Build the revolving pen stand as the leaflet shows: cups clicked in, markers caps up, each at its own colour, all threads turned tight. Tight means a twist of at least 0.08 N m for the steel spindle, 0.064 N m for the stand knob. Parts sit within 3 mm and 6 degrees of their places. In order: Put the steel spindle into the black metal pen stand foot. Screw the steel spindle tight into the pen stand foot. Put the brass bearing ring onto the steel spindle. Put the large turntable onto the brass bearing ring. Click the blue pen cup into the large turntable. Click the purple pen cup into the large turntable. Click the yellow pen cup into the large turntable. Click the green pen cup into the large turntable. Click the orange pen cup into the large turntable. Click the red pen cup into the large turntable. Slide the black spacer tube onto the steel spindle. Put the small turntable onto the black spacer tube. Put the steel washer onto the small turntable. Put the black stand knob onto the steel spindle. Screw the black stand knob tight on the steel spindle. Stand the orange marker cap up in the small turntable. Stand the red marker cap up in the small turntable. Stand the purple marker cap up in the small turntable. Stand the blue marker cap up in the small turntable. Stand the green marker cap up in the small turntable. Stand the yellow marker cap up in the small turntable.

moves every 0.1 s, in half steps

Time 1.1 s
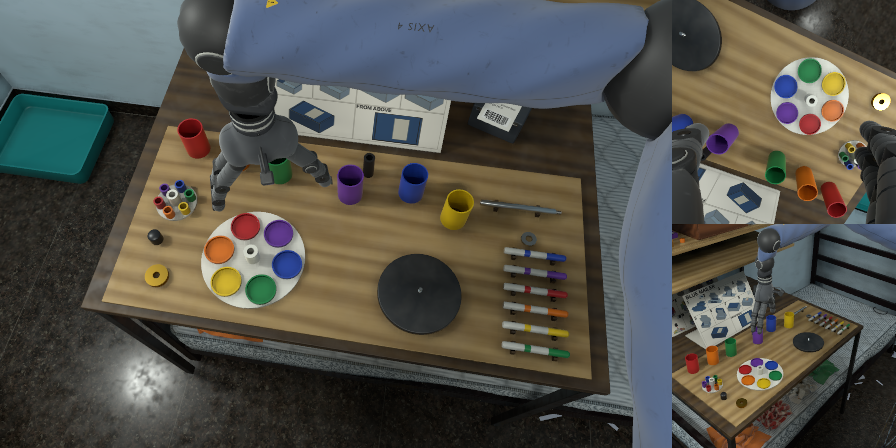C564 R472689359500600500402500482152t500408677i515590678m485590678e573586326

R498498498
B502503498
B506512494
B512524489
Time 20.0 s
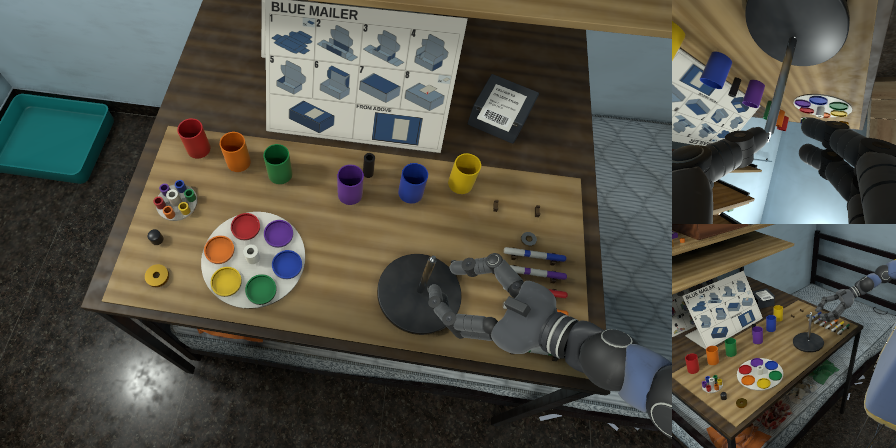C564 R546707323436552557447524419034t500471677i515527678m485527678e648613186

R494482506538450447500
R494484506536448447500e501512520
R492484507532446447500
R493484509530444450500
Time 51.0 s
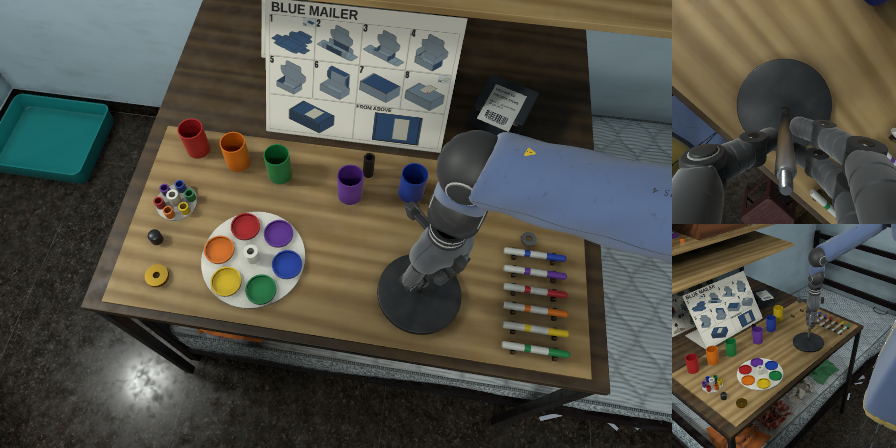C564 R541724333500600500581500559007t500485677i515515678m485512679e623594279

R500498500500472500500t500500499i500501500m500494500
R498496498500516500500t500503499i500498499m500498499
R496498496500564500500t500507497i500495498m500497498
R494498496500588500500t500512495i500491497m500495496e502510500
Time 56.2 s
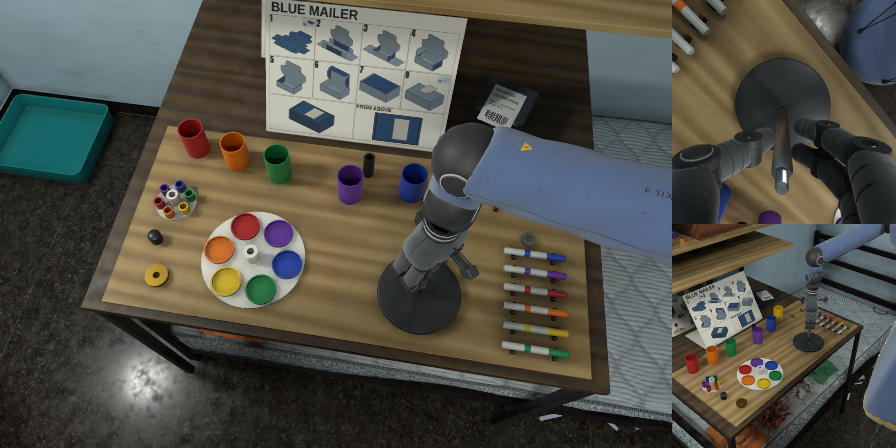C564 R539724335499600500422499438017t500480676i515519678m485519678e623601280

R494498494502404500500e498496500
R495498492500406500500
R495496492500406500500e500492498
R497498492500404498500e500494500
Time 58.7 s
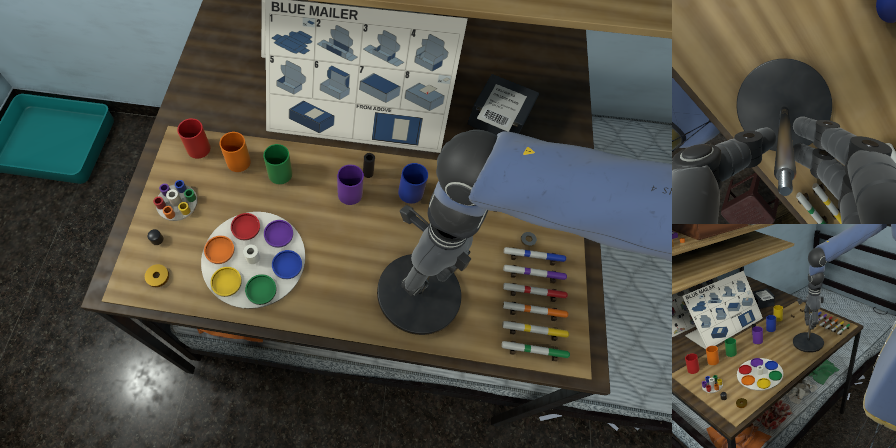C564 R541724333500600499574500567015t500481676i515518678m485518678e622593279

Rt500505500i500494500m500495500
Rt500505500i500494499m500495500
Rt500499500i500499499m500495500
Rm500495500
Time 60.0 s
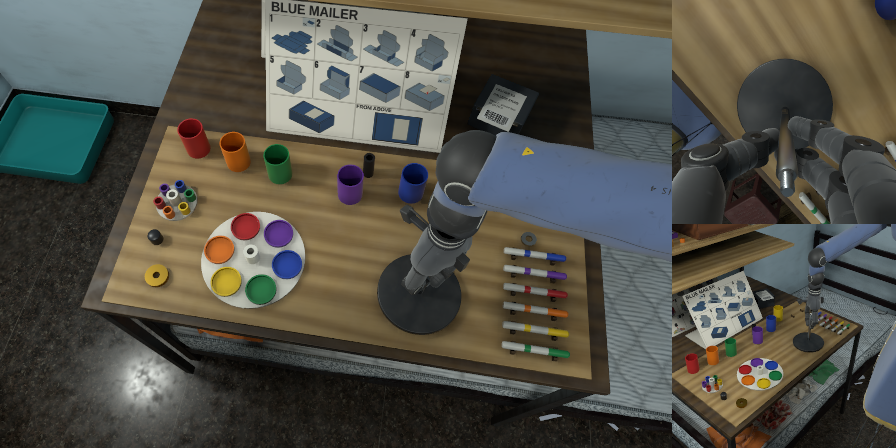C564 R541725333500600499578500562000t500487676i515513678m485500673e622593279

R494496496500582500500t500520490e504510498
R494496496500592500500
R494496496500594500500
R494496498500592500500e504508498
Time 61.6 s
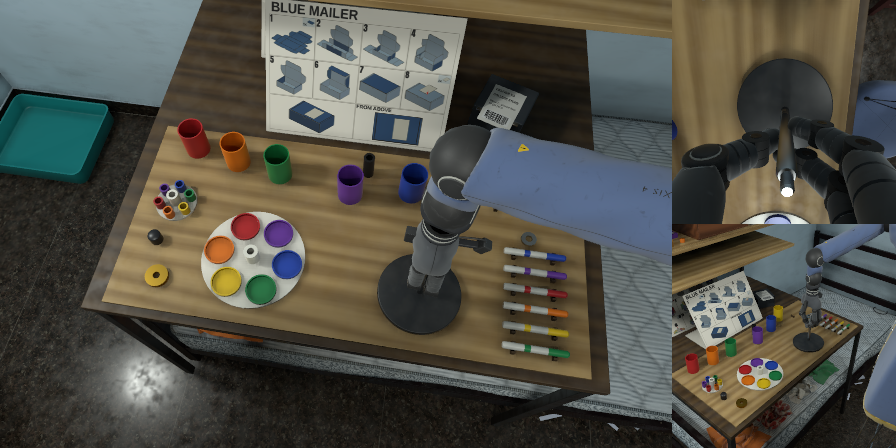C564 R539725335500600500472500404000t500487676i515513678m485499673e623600280

R496496498500562500500
R496496498500564502500e507506491
R498496498500564502500
R498496498500562500500
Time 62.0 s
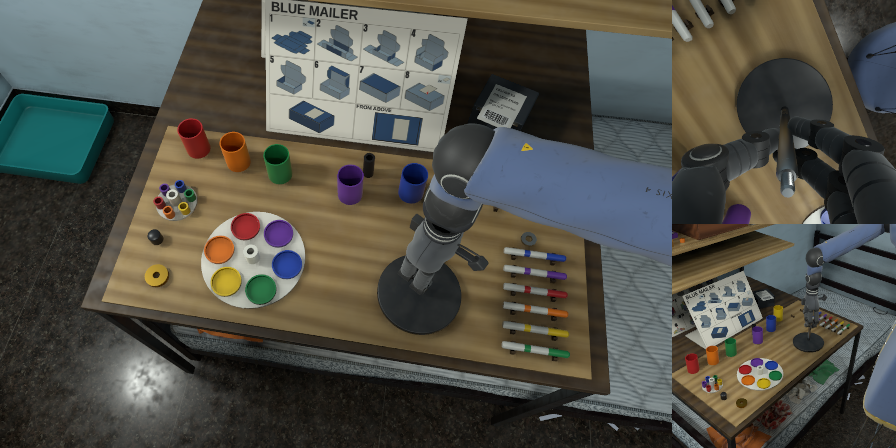C564 R539725336499600500431499428000t500487676i515513678m485499673e623601280

R496496498500562500500
R496496498500564500500e502506498
R498496498500564500500
R498496498500564500500
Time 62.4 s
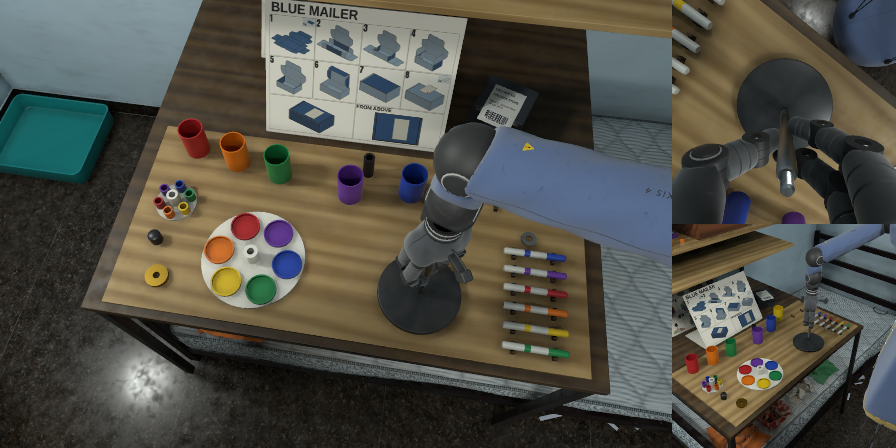C564 R540725336500600500405500467000t500487676i515513678m485499673e624602280

R498496498500564500500e508506493
R498496498500562500500
R498496498502562500500
R498496498502564500500
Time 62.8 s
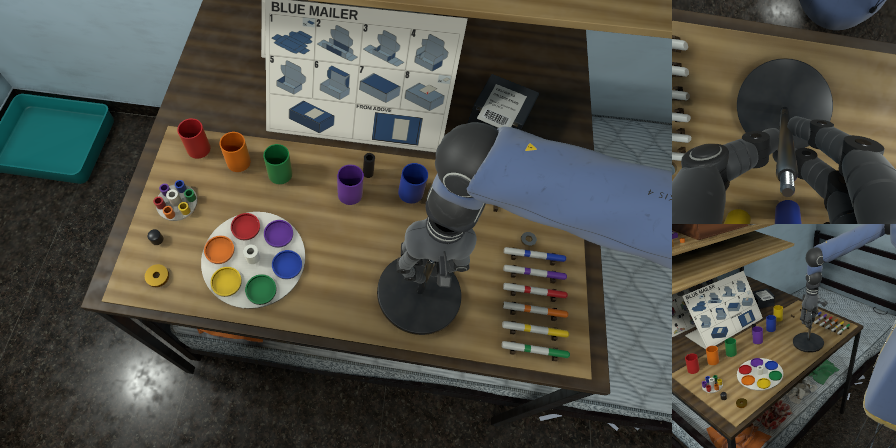C564 R541725336500600500401500514000t500487676i515513678m485499673e624603279

R498496498500564502500e504504494
R498496498500564502500
R498496498500562500500
R498496498500562500500
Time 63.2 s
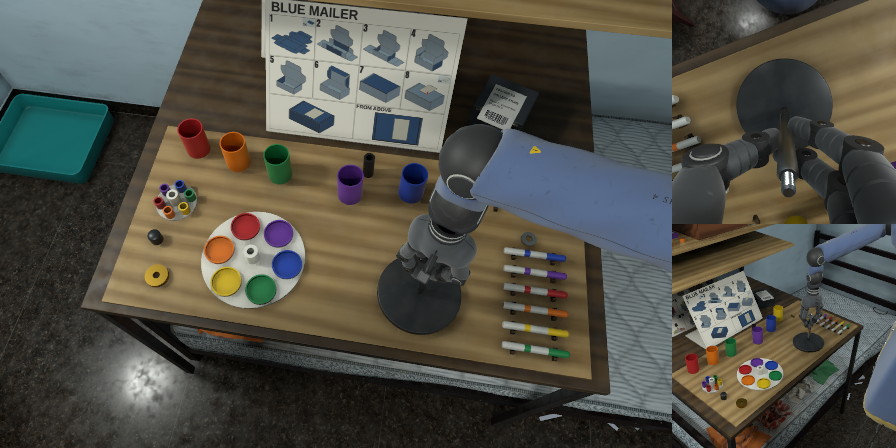C564 R541725335500600500419500558000t500487676i515513678m485499673e625604278

R498496498500564500500e504508496
R498496498500564500500
R498496498502564500500
R498496496502562500500e504504494
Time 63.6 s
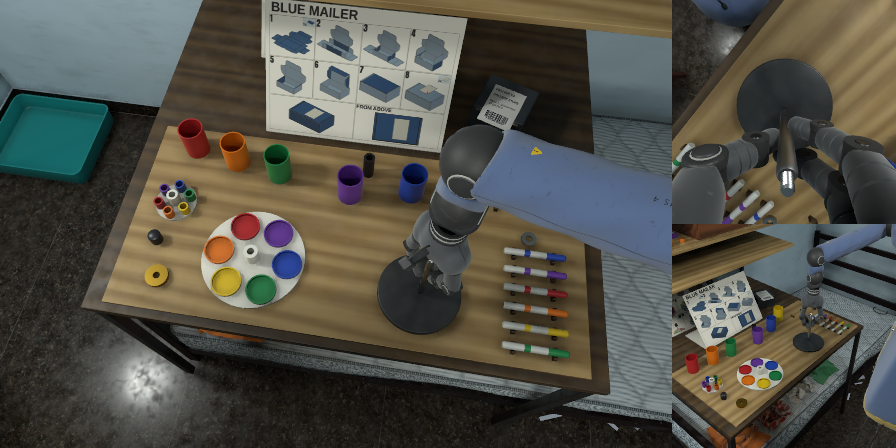C564 R542725335500600500455500589000t500487676i515513678m485499673e626606277

R498496496500562500500
R498496498500556500500
R498496500500532500500
hold
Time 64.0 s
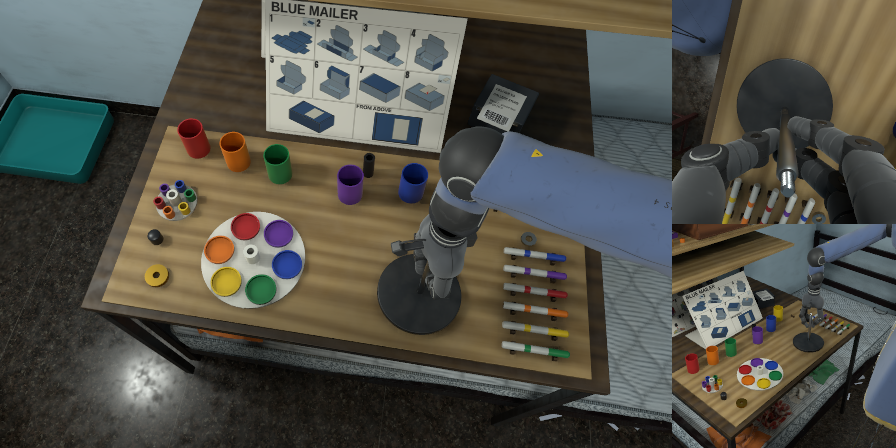C564 R542725334500600500490500599000t500487676i515513678m485499673e626606277

hold
R498498498t500519491i500479491
hold
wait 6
R498496500t500516492i500482492
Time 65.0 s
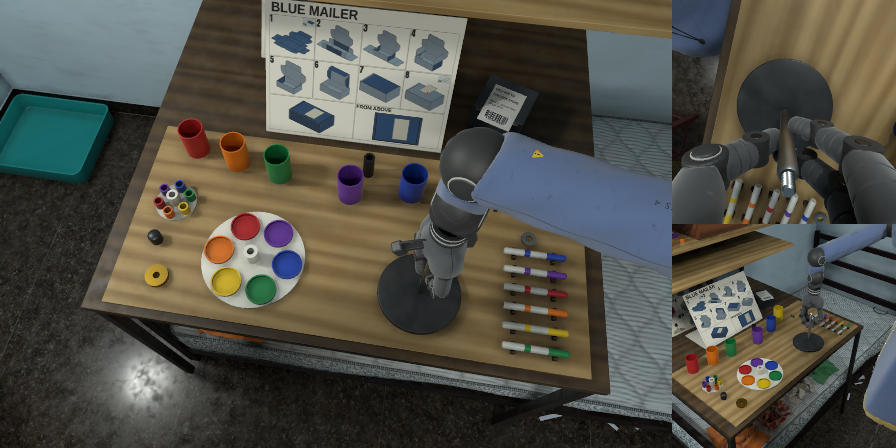C564 R542725334500600500490500600000t500487676i515513678m485499673e626606277

R498496500500502500500t500507497i500492497m500498499
Rt500499500i500501500m500501500
R498496500502496500500t500498500i500502500m500502500
R496496502502462500500t500498500i500503500m500504500
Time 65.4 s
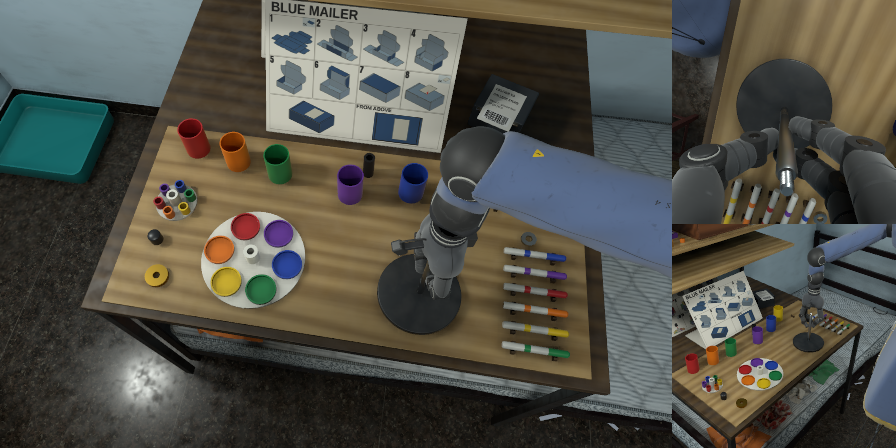C564 R542725334500600500490500599000t500485677i515515679m485500673e626606276

R496496504500426498500t500497500i500504500m500505501
R494496504500410498500t500495500i500504500m500512503e494494506
R494498504500408500500t500495500m500513504
R494498502500408500500m500512504e500494500
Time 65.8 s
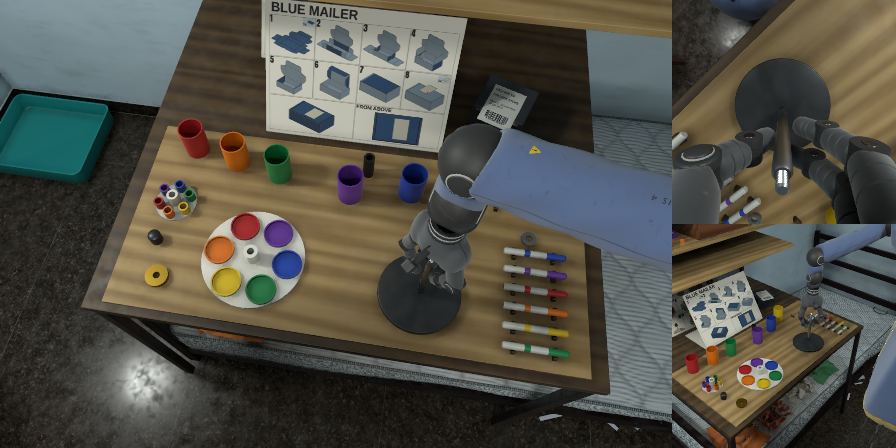C564 R541725336500600501433500574013t500480677i515519679m485510675e625605278

R494498500500406500500t500499500
R494496500500408500500t500501500m500505501
R492496499500408500500e498494502
R492496499502406500500e496490502
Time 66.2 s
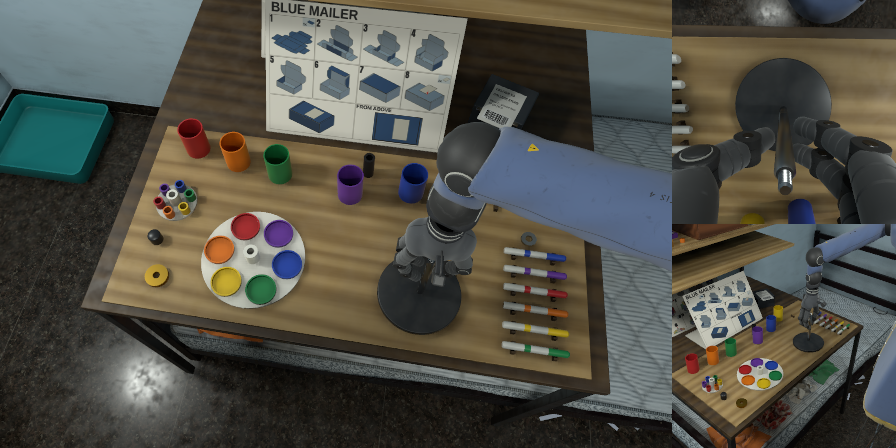C564 R540725336499600500401499512017t500479677i515519679m485518678e625604279

R492496499502408498500e498490502
R494498494500408498500e496496504
R492496495500408500500
R494496494500406500500
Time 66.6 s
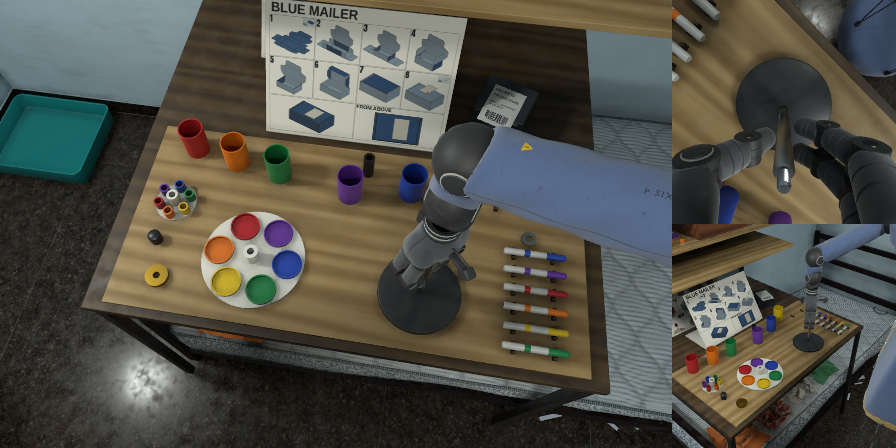C564 R539725336499600500417500444017t500479677i515519679m485519678e624602280

R496498494500406500500e498494500
R496498494500408500500
R495496492502408500500
R495496492502408500500e502494496
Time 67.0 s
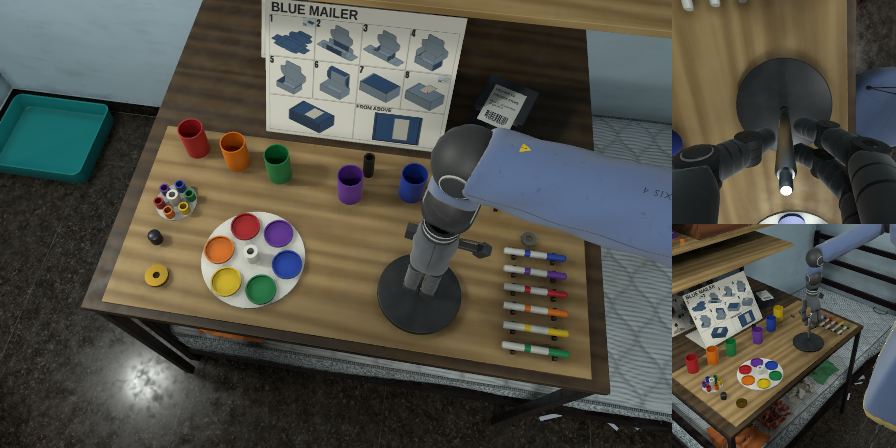C564 R538725335499600500474500403017t500479677i515519679m485519678e623601280

R497498492500408498500e500488500
R499498492500406498500e502494498
R500496494500408500500e502496496
R500496494500408500500
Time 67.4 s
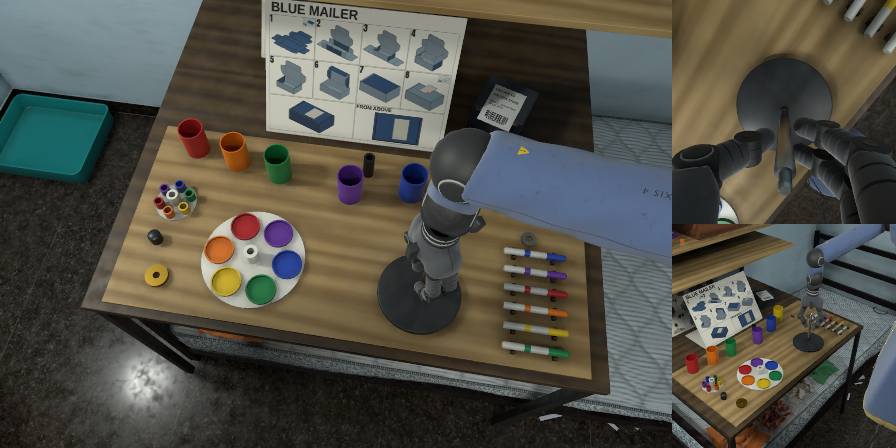C564 R538725334500600499544500410017t500479677i515519679m485519678e623598280

R502498494500408500500
R504498494500408500500e504494494
R504496494500406500500
R502496496502406500500
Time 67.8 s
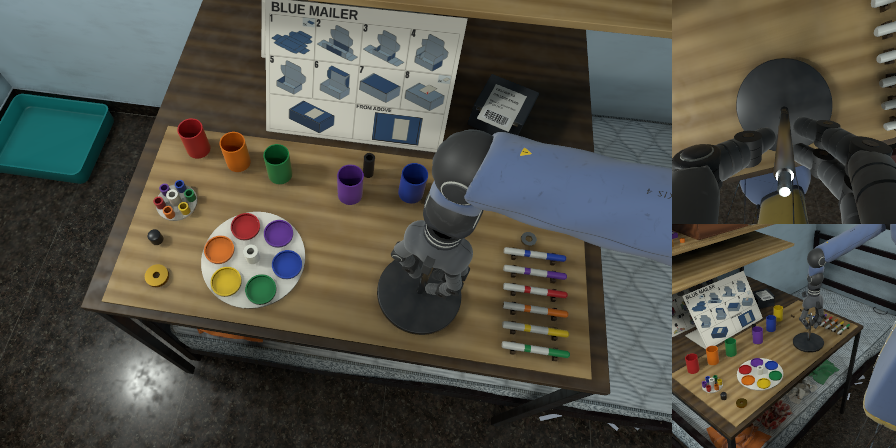C564 R539725333500600499592500461017t500479677i515519679m485519678e623597279

R504498498502408500500e500494496
R504498498500408498500
R504496500500406498500
R504496500500408500500e504498494
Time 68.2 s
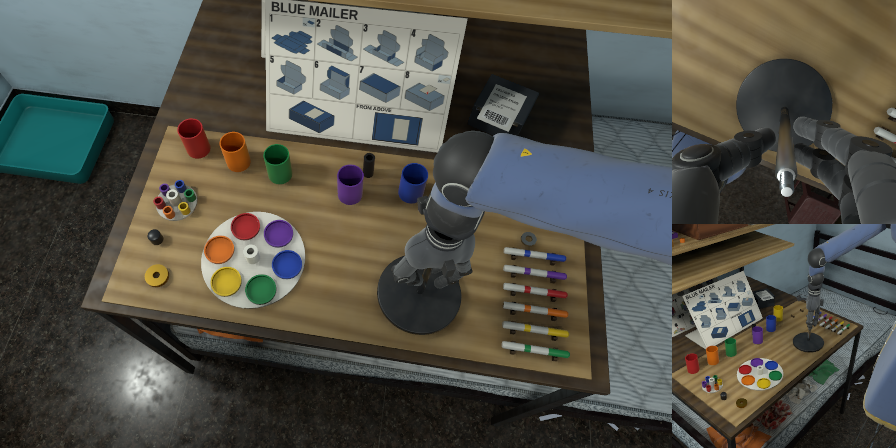C564 R541725333501600500595500531017t500479677i515519679m485519678e623595279

R502496500500418500500
R500496500500450500500
hold
hold
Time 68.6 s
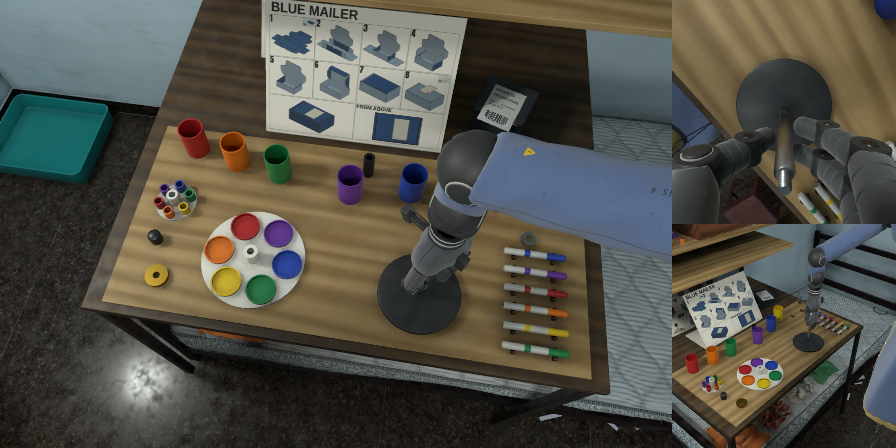C564 R541725333500600499575500566017t500479677i515519679m485519678e623594279

Rt500501500i500498499
Rt500505500i500494499m500496500
Rt500505500i500494500
Rt500505500m500496500
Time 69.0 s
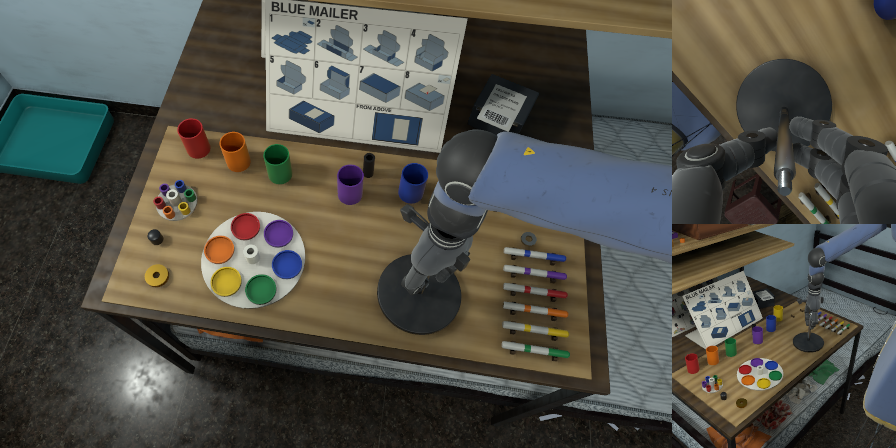C564 R541725333500600499576500565010t500483677i515515678m485516678e623594279

Rt500501500i500495500m500496500
Ri500499500m500496501
Rm500496500
Ri500500499m500495500
Rt500502499i500498499m500499499
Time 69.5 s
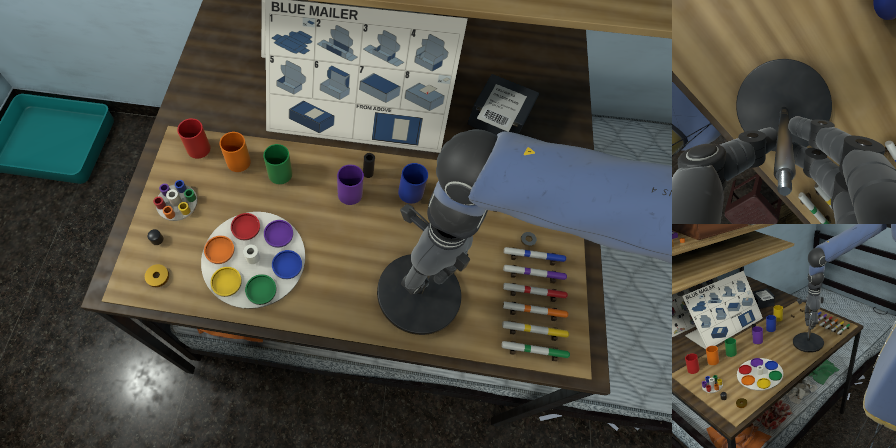C564 R541725333500600499576500565007t500483677i515514679m485511678e623594279

Rt500510496i500491497m500494497
Rt500518492i500485494m500489494
Rt500522489i500482492m500485493
Ri500482492m500489495
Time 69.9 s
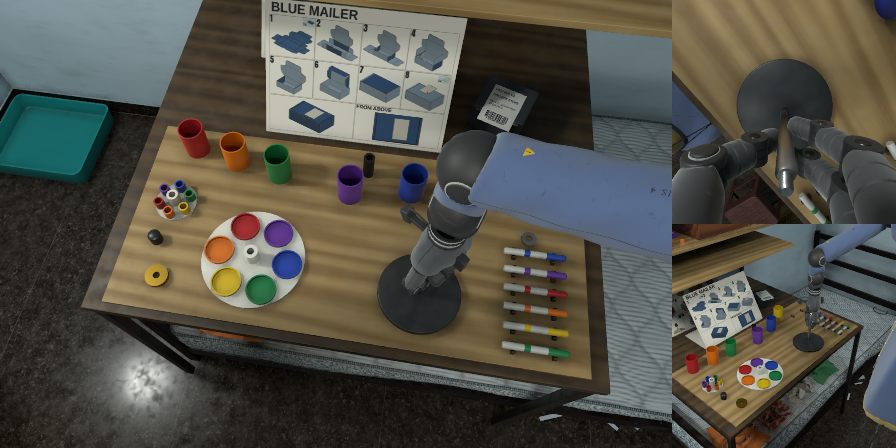C564 R541725333500600499576500565000t500487676i515513678m485501673e623594279

Rt500520490i500481492m500494498
R498496498500516500500t500519491
R498496498500542500500e502502498
R498496498500560500500
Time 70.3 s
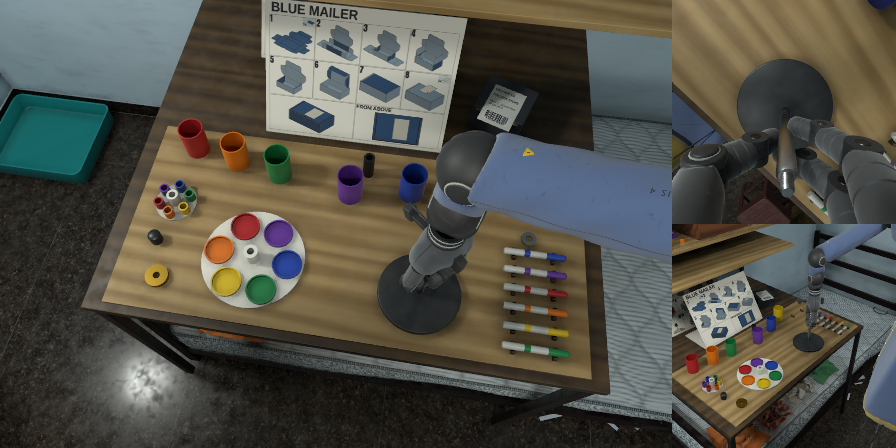C564 R541725333500600499584500554000t500487676i515513678m485499673e623594279

R496496498500564500500
R496496498500564500500
R496496498500564500500e500506500
R496496498500564500500
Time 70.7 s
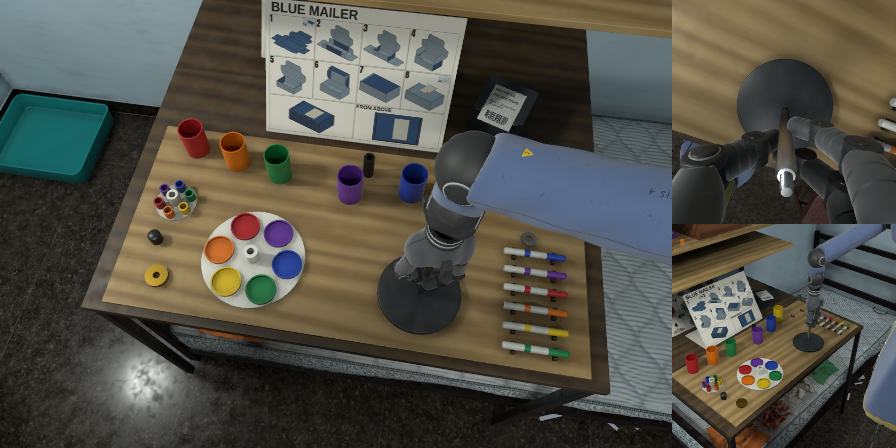C564 R540725333500600499600500508000t500487676i515513678m485499673e623596279

R496496498500564500500
R498496496500554500500
R498496496500536500500
R498496498500498500500
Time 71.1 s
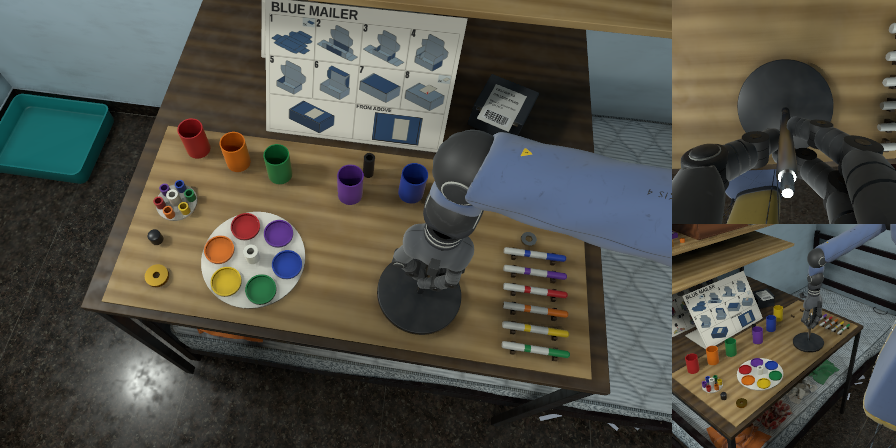C564 R539725333500600499596500470000t500487676i515512678m485499673e623597279

hold
hold
hold
hold
R498496496500510500500
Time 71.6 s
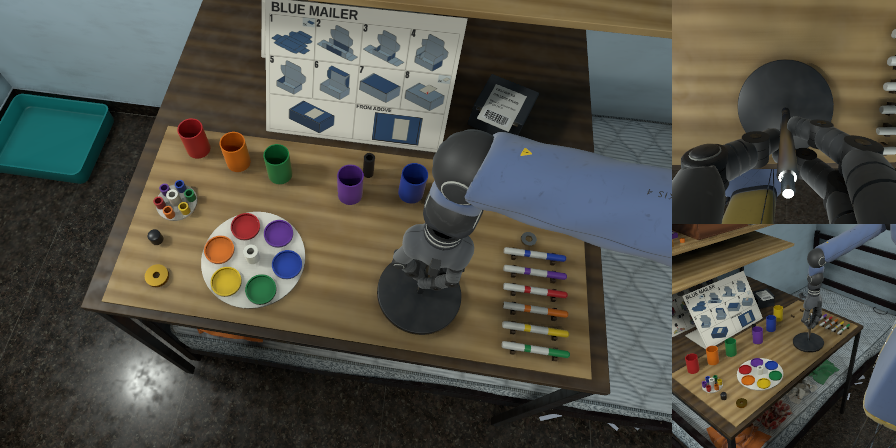C564 R539725333500600499597500476000t500487676i515513678m485499673e623597279

R498496496500520500500
R498496498500524500500
R498496498500522500500
R498496496500514500500
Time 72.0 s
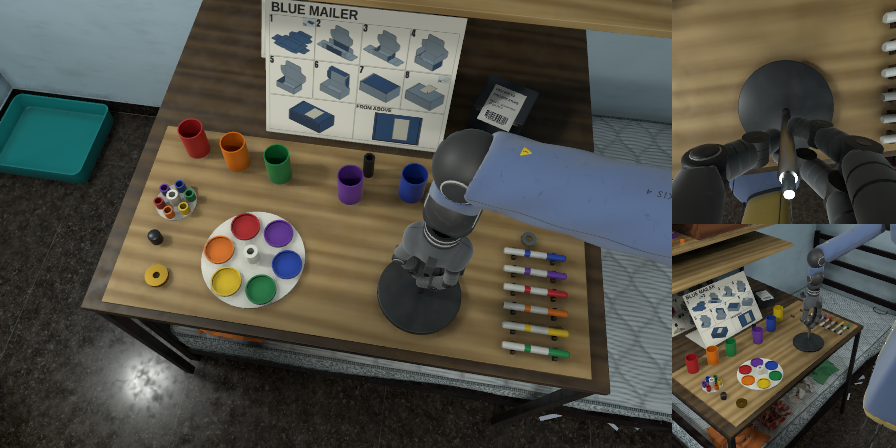C564 R539725333500600500592500462000t500488676i515512678m485499673e623598279

hold
hold
R500498494500510500500
R500498494500518500500e500500498
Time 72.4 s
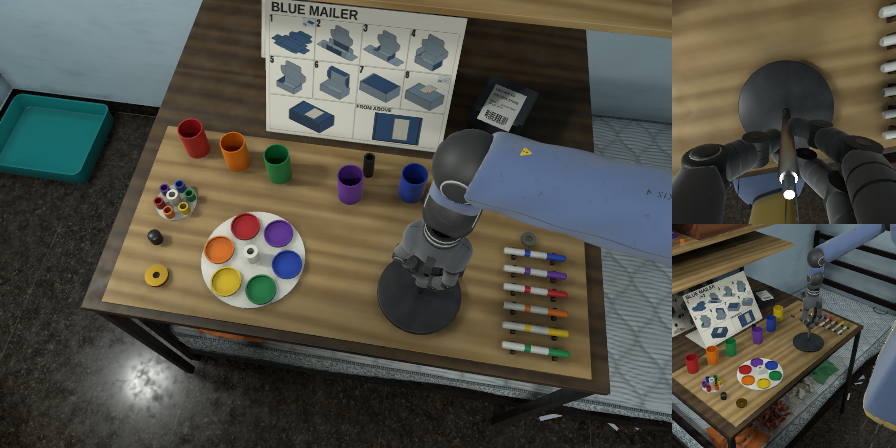C564 R539725333500600500590500457000t500488676i515512678m485499673e623598279

R500496494500514500500
hold
hold
Rt500515492i500487494m500497498
Rt500505499i500494499m500509505
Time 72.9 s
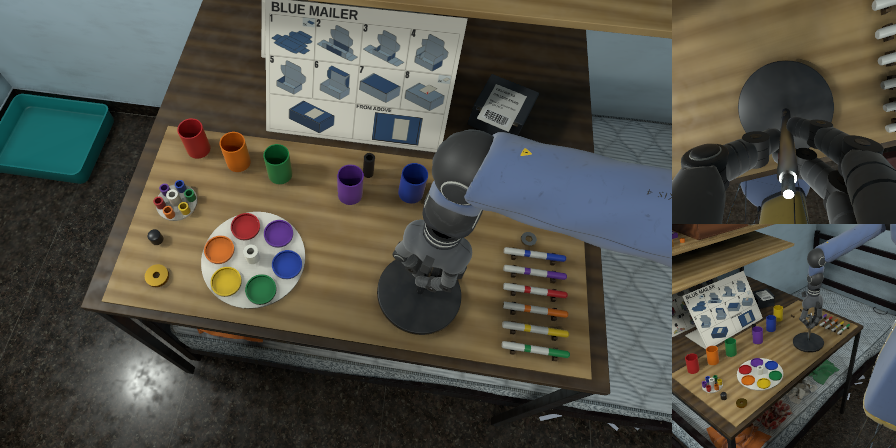C564 R539725333500600500588500452000t500487676i515512678m485499673e623598279

Rt500476509i500525507m500535512
Rt500440507i500550506m500564511
R498498496t500434502i500562502m500569503
Rt500452495
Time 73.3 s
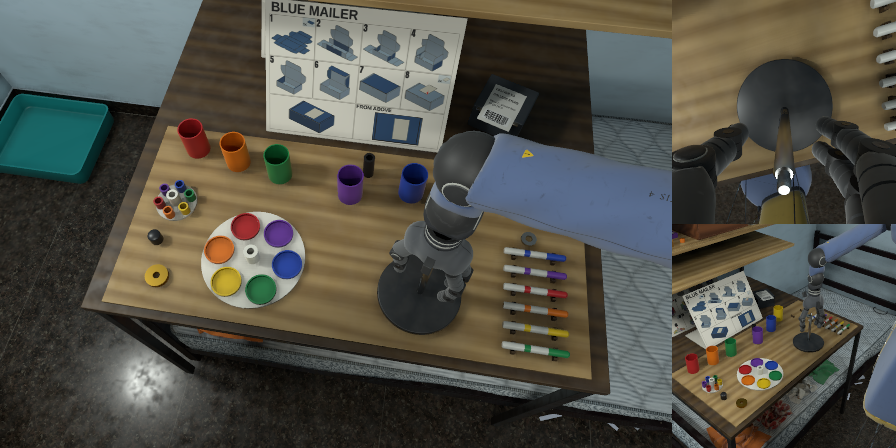C564 R539725333500600500588500452096t500437685i515555685m485555686e623598279

Rt500474493i500532494m500528495
Rt500486495i500520494m500520494
hold
Rt500495498m500508497
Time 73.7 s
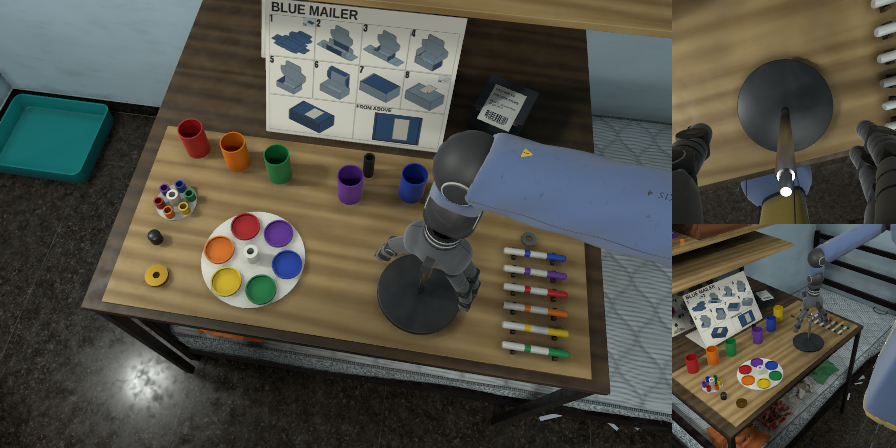C564 R539725333500600500588500452152t500410677i515588679m485587679e623598279

R498494498t500502499i500499499m500499499
R498474498t500511500i500489500m500489500
R498446498t500513500i500488500m500488500
R496418498t500511500i500489500m500489500
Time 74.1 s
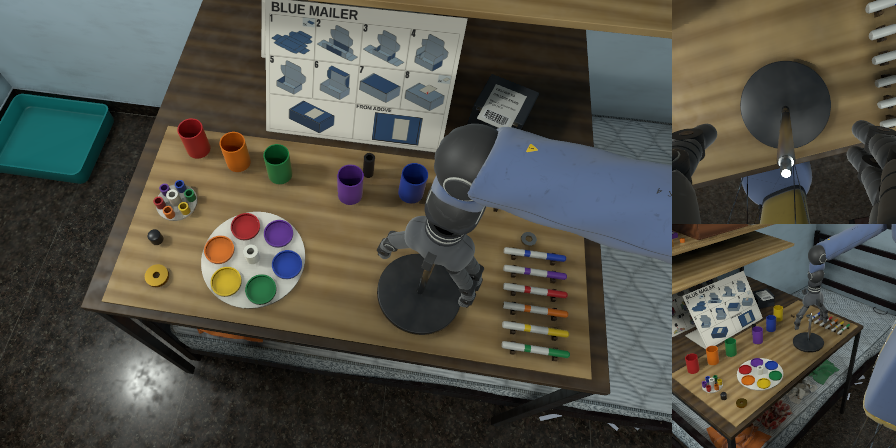C564 R539719333499600500588501452138t500419677i515580679m485580679e624596278

R490402497t500507499i500489499m500490499e501458484
R456408501t500505500i500489500m500489500e479450514
R418434504t500505500i500489500m500489500e450456552
R390478508t500506500i500488500m500488500e432472579
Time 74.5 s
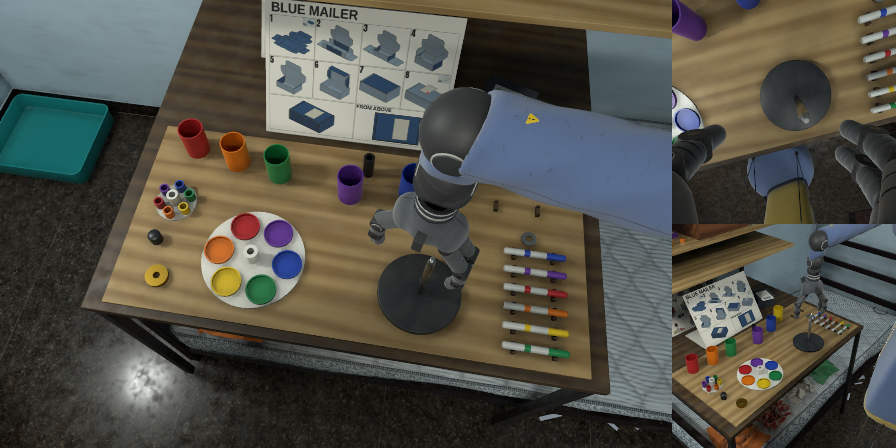C564 R530701334499600501588501452117t500427677i515567678m485567678e619585281

R378514509t500507500i500488500m500489500e419494594
R378532507498502500500t500508500i500488500m500489500e415504595
R378534507t500509500i500488500m500488500e410508591
R378534507t500509499i500488495m500488497e410512585
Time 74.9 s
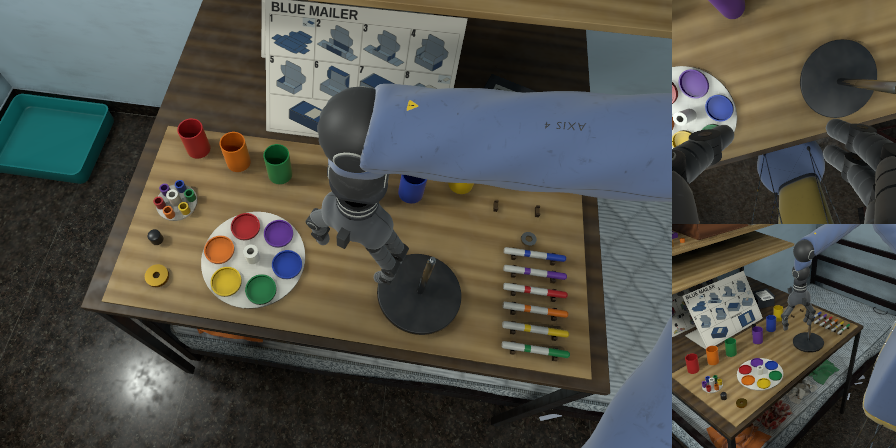C564 R504707336501600499587499451094t500437677i515552678m485553678e598584303

R376534505t500509500i500488490m500488492
R376534507t500509500i500493493m500488486
R376534507t500509500i500495492m500495492e397526570
R376534507t500511494i500496493m500497493e392526564
